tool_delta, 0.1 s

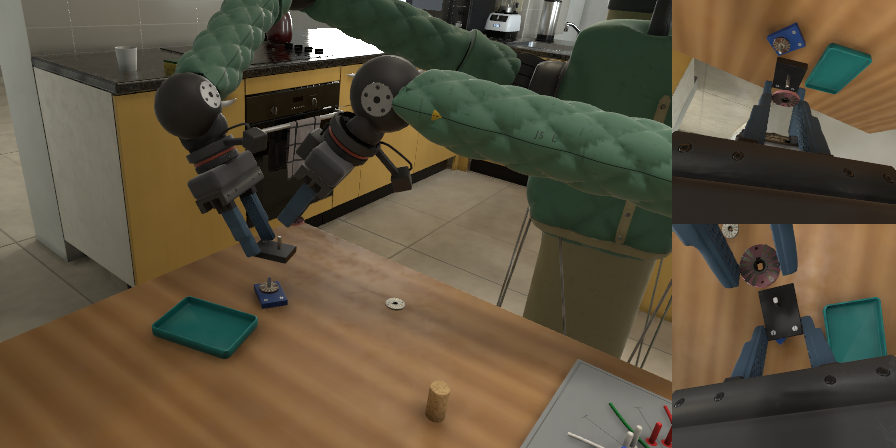R -90 355 674, 47 87 -16, -32 -1 -95, 40. L -40 299 660, -52 84 18, -33 0 -94, 29. Camera 455, 3 43 90, 100 -6 0

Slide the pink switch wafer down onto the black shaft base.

R500500500500500500491 L491502518499500499491
